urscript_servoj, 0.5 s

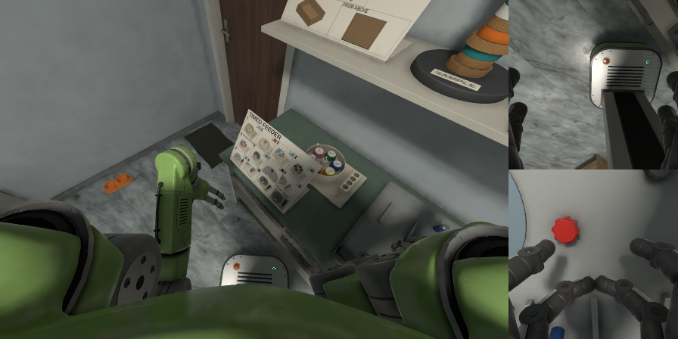R joints 72 -10 48 70 119 148 3, 196 -567 75, -4 6 -100, 72 70 1, 66, tips 19 -41 146, 18 41 146, -18 8 142, -18 -6 141. L joints 3 -63 88 91 110 159 -163, 325 211 180, 0 0 -100, 0 -100 0, 126, tips 18 74 147, 18 -74 147, -18 -74 147, -18 74 147. Torso joints 753. Base. Camera 100 3 786, 53 3 -85, 6 -100 0
servoj([1.2530, -0.1690, 0.8335, 1.2301, 2.0706, 2.5819, 0.0574]) # right
rq_move(121) # right
set_thumb([0.019, -0.041, 0.146]) # right
set_index([0.018, 0.041, 0.146]) # right
set_middle([-0.018, 0.008, 0.142]) # right
set_ring([-0.018, -0.006, 0.141]) # right
servoj([0.0599, -1.0944, 1.5431, 1.5897, 1.9205, 2.7808, -2.8518]) # left
rq_move(0) # left
set_thumb([0.018, 0.074, 0.147]) # left
set_index([0.018, -0.074, 0.147]) # left
set_middle([-0.018, -0.074, 0.147]) # left
set_ring([-0.018, 0.074, 0.147]) # left
set_torso([0.753])
set_base([0.000, 0.000, 0.0000])

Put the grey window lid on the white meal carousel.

servoj([1.5317, 0.0181, 0.6962, 1.1356, 2.2321, 2.3781, -0.0677]) # right
rq_move(122) # right
set_thumb([0.019, -0.042, 0.146]) # right
set_middle([-0.018, 0.005, 0.141]) # right
set_ring([-0.018, -0.004, 0.140]) # right
servoj([0.0590, -1.0946, 1.5429, 1.5901, 1.9197, 2.7805, -2.8512]) # left
set_base([0.000, 0.000, 0.0003])
